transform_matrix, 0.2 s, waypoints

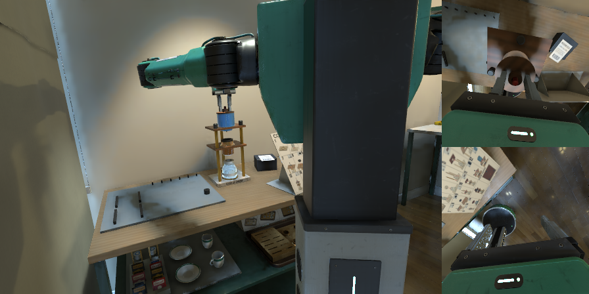R 480 -368 471, 0 0 -100, 0 -100 0, 110. L 595 334 390, 0 0 -100, 51 -86 0, 39. Base. Camera -578 164 461, 96 17 -22, 16 -98 -7
right matrix: 1.000 0.000 -0.002 0.480 0.000 -1.000 0.001 -0.368 -0.002 -0.001 -1.000 0.471; gripper: 0.110
left matrix: 0.859 0.512 0.004 0.595 0.512 -0.859 0.000 0.334 0.004 0.002 -1.000 0.390; gripper: 0.039
base: 0.000 0.000 0.000

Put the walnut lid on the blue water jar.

right matrix: 1.000 0.000 -0.001 0.480 0.000 -1.000 0.000 -0.368 -0.001 0.000 -1.000 0.472
left matrix: 0.859 0.512 0.005 0.595 0.512 -0.859 0.002 0.334 0.005 0.001 -1.000 0.389; gripper: 0.042
